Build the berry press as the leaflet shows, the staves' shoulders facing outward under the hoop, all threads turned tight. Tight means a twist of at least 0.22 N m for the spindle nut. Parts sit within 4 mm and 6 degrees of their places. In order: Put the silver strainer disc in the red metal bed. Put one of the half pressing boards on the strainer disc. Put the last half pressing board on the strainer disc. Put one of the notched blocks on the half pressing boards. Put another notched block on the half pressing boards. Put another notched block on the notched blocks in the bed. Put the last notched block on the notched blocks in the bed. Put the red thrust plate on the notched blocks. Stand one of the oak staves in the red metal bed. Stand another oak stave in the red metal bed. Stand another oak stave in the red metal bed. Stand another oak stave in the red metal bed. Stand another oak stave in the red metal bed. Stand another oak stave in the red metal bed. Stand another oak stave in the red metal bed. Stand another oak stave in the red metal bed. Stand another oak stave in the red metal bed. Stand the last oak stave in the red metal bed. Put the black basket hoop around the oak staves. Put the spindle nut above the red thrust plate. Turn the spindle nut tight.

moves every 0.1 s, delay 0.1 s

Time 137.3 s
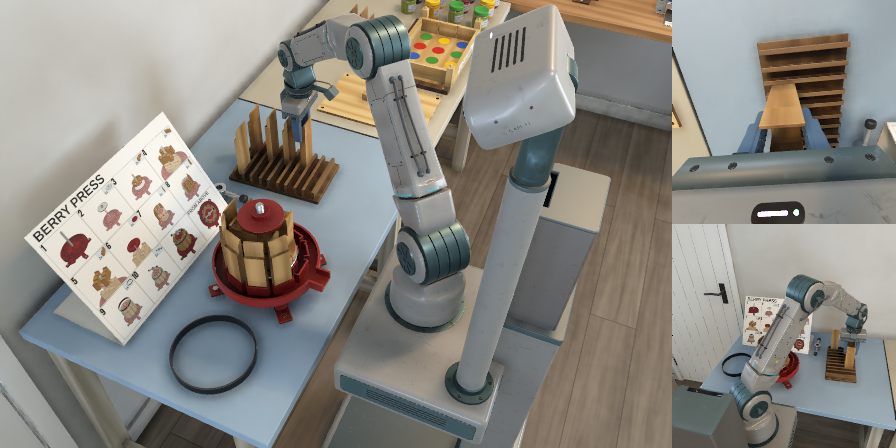C548 R476758565500600501464500407039e517657500

R502463495500493500500
R506457489500485500500
R513460474501474500500
R520470459501465500500
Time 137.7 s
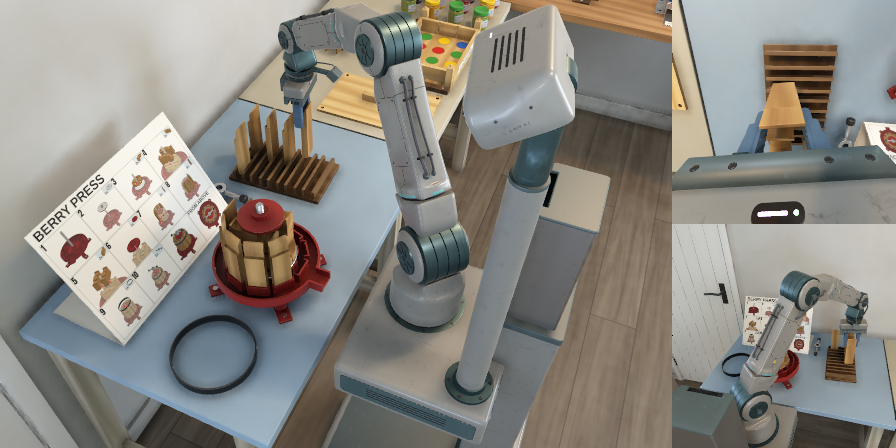C548 R478744562499600501478501403039e521652495

R524480450501460500500
R524486448501458500500
R523491448501456500500
R521493448501454500500
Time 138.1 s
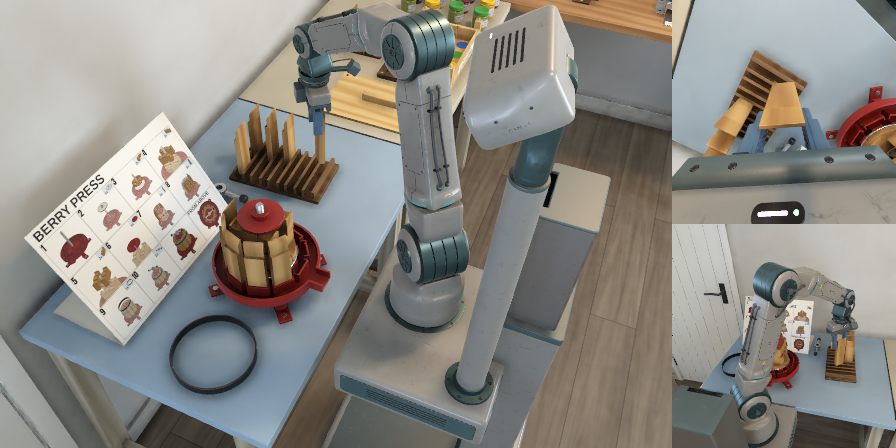C548 R487736542498600503533504406039e532641477

R518494448501454500500
R514493448501454500500
R510493447500453501500
R506493446500453501500
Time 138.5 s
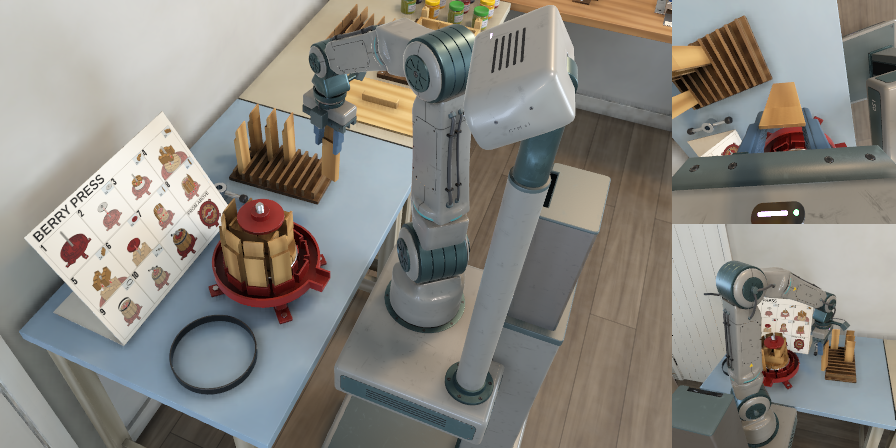C548 R494733521496600504583506445039e539636455

R502494446500453501500
R498494445500453501500
R494494445499453501500e516505461
R491493445499454501500
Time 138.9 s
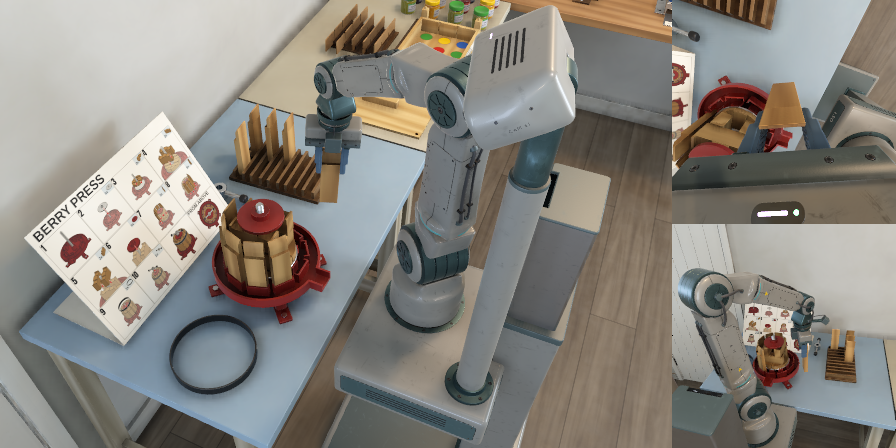C548 R495731498493600501599507508039e546636436

R488494444498455501500
R486495444498456501500
R484497448498461501500
R482500455499466501500
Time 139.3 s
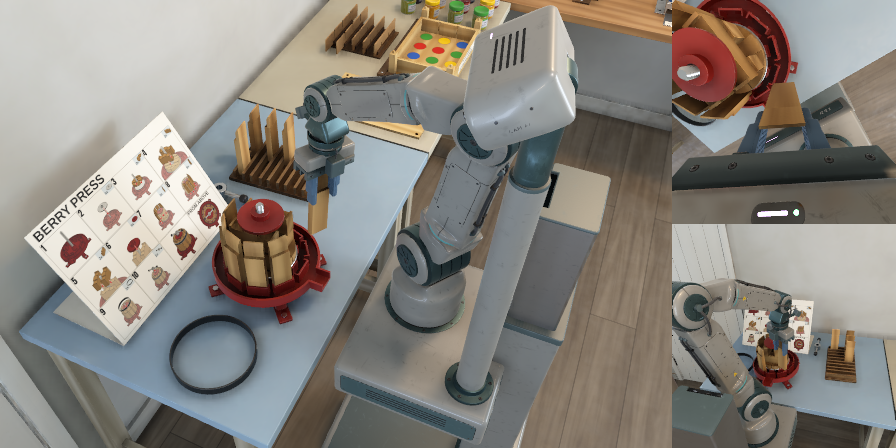C548 R491729476493600495576508565039e554638424

R480508473499472501500
R479516490498477501500
R483520500498484500500
R491518501499490500500
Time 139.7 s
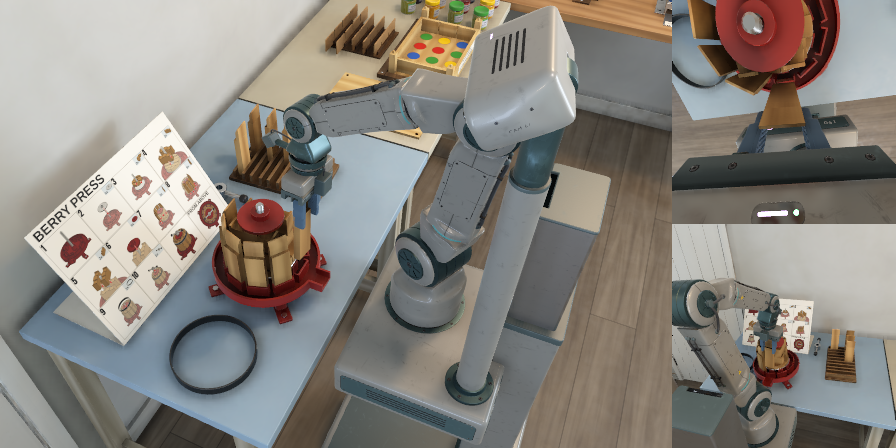C548 R483733466495599491547510588039e555638428

R498511500500495501500
hold
hold
hold
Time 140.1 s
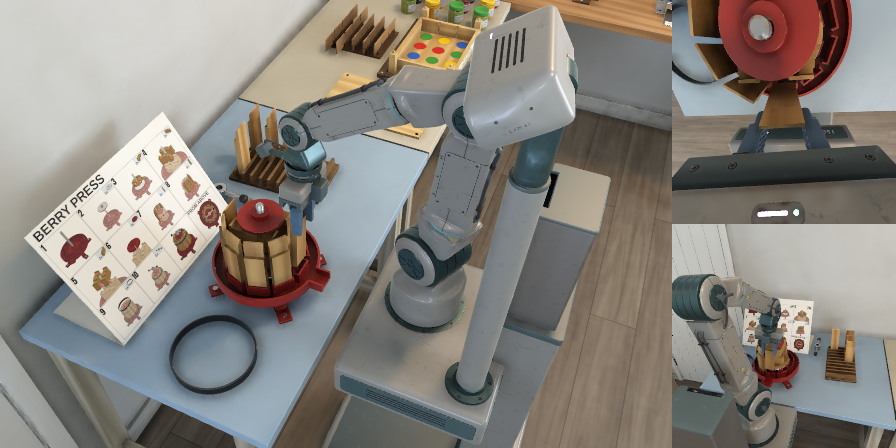C548 R482737466495599490541511591039e551637433

R500505501
R500511501
R500513500500500501500
R500511500
R500507500
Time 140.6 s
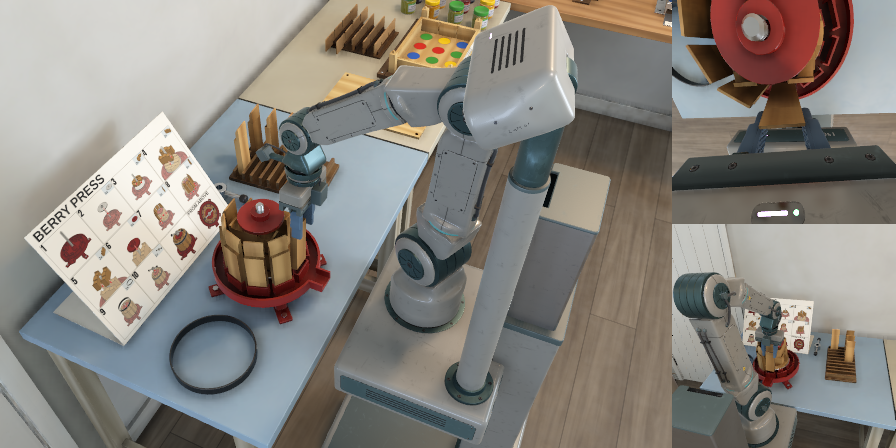C548 R482741467495599490541511591039e550636435

R500504501
R501501502
R501501502501500499500
R500503499503500498500
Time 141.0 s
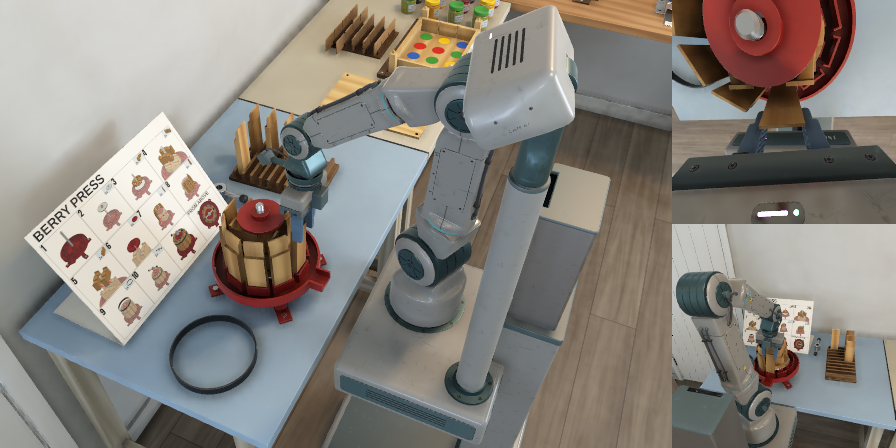C548 R482743467494599491541511591039e549636436

R498506496506500497500
R498509494507500497500
R498512495506500497500
R498513497
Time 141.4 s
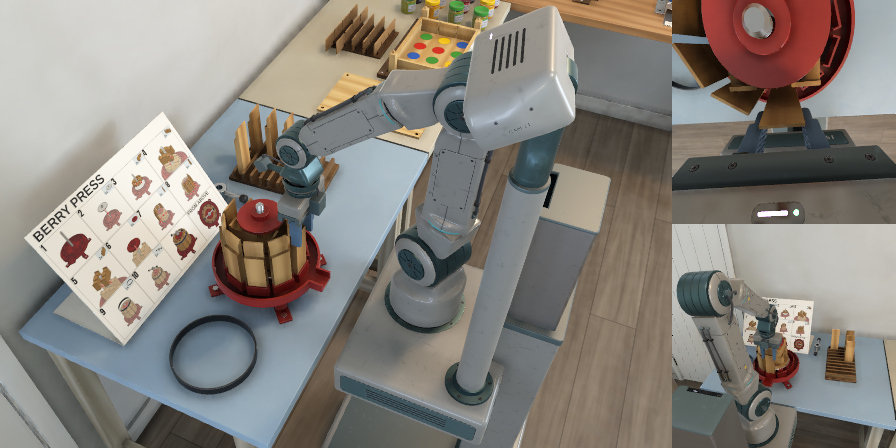C548 R481745465497600497541504591039e548636436

R499511499501500499500
R500506500
hold
hold
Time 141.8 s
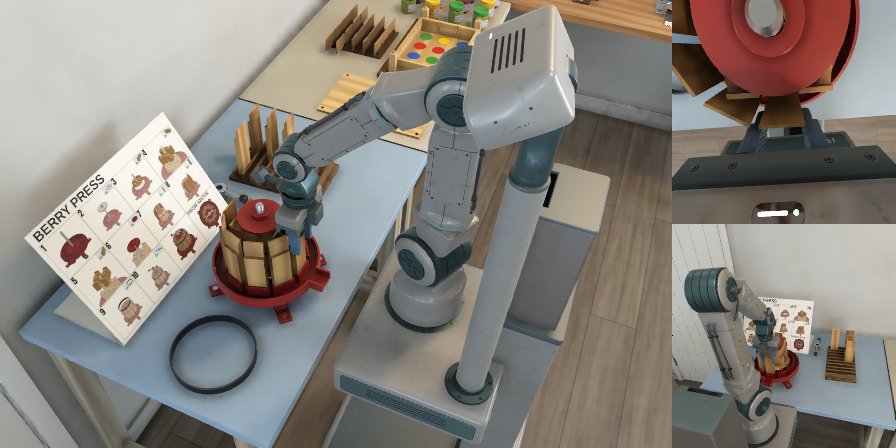C548 R481749465499600500541500591039e545636439

R500500500500500500510
R500500500500500500505
hold
hold
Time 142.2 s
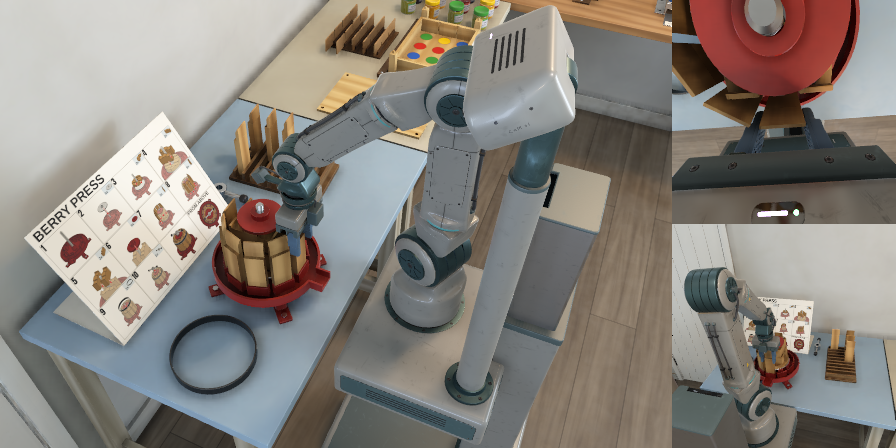C548 R481749465499600500541500591044e545636439

R501499499
R505490498
R510478496
R511464495
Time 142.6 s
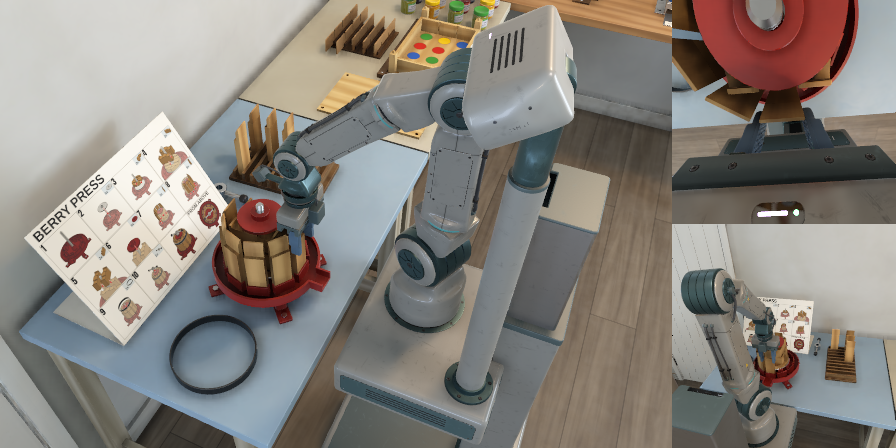C548 R482747464499600500541500591044e546636437

R509457499e525507469
R501464515500499499500
R495478534500499499503
R490491553
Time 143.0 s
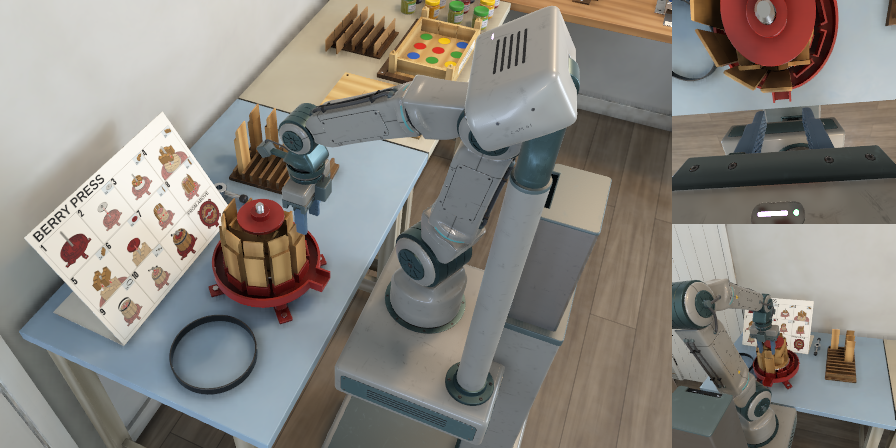C548 R485732467499600500540500592044e556638427

R488498565500499500504
R488502569
R487505571
R487506570501499500500
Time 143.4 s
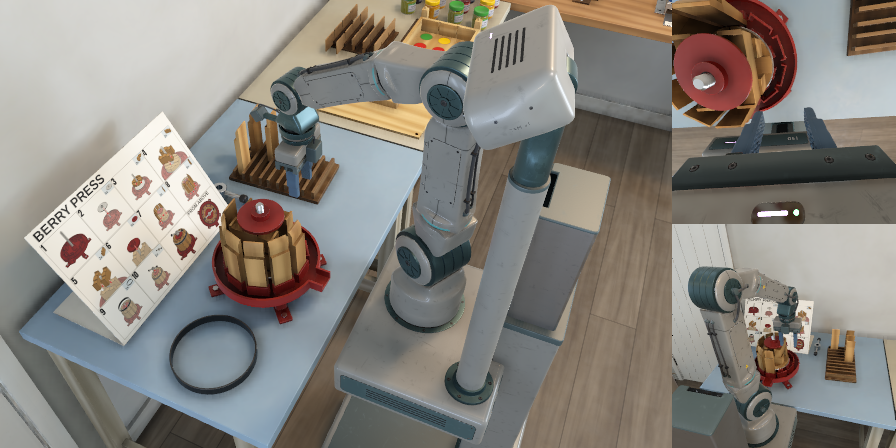C548 R480731492499600500539501592048e544635441

R487508570
R487508570501499500503
R487508570501499500504
R487508570
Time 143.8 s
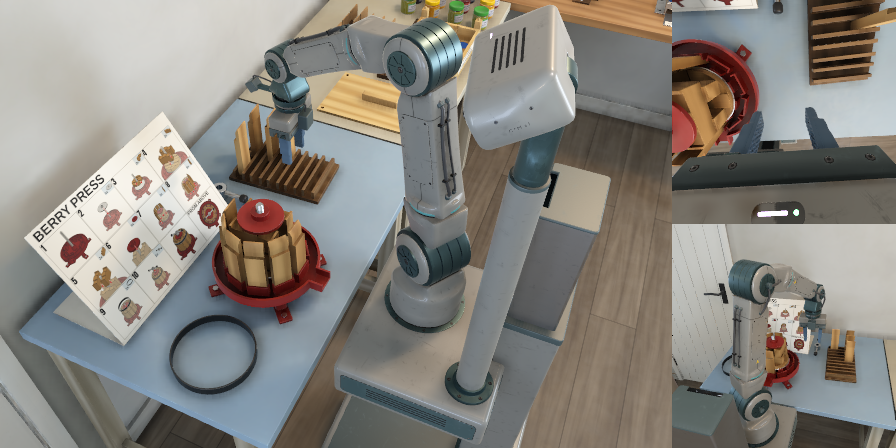C548 R474734521500600500538500592052e532637462

R487508570501499500500
R487509570
R487510569500499500500
R489511563e485530549
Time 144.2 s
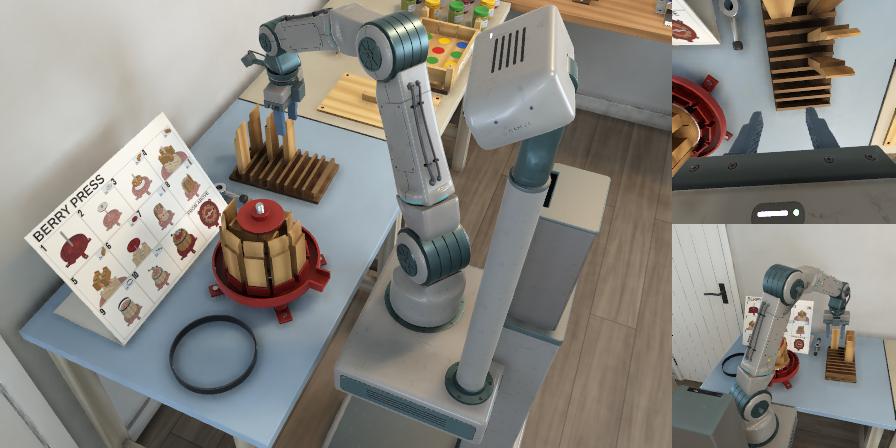C548 R469737549500600500537500593052e522646483

R490511553501499501500e488529541
R493512535
R495513519
R497509507
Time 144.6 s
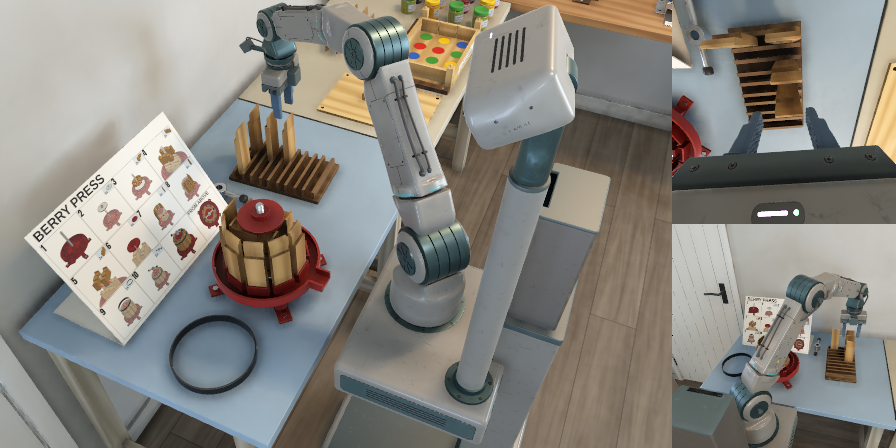C548 R465742567500600500536500593052e516657500

R499503502
hold
hold
R500510500
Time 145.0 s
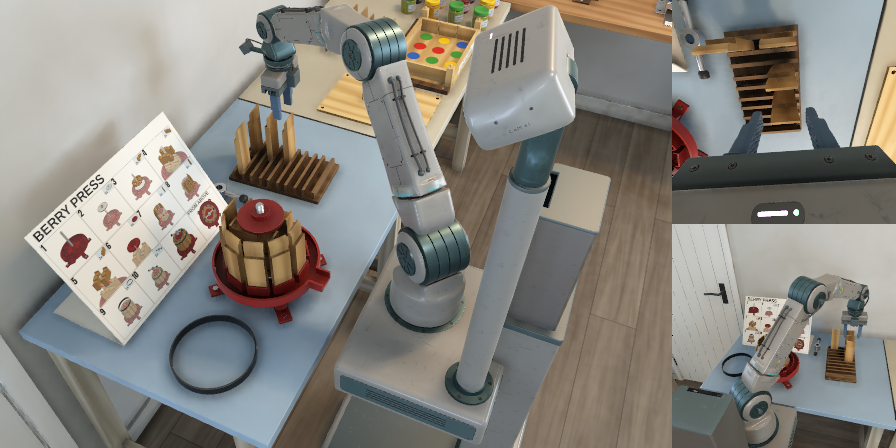C548 R465743569500600501536499593052e516659501

R500520500
R500528500
R499528500
R500525500
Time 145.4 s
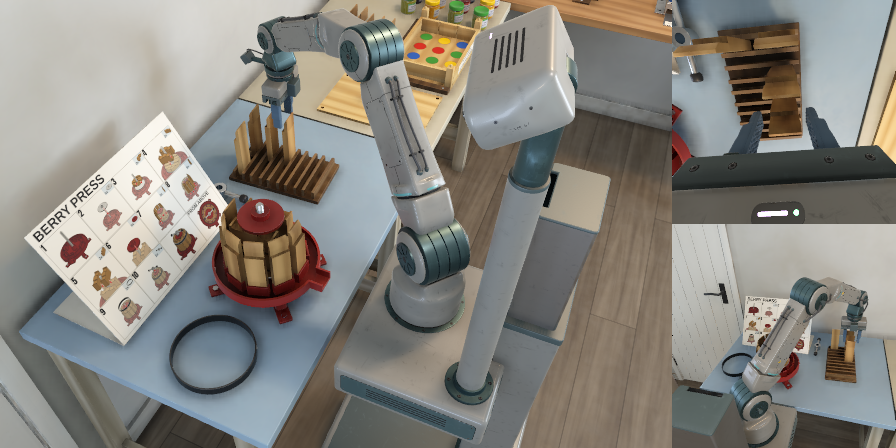C548 R465751569500600501536500593052e515660503

R500520500
R500512500500500500500
R500506499500500500460
R499502500500500500460
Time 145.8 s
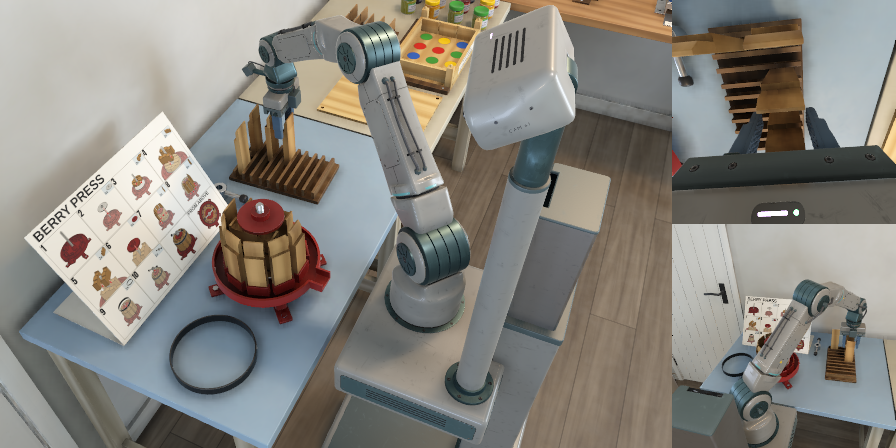C548 R465758569500600501536500593052e513663505

R500500500500500500460
R500500500500500500490
R500498500500500500490
R500488500500500500490
R500475499500501500500
